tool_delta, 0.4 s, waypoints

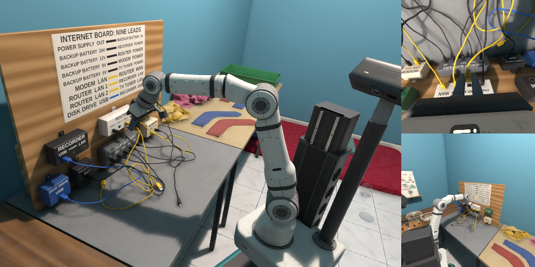R -220 497 949, -40 90 18, -42 -1 -91, 14. Base. Camera 1457, 5 47 88, 100 -10 0

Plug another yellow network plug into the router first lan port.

R489500520500499499486 B500500500
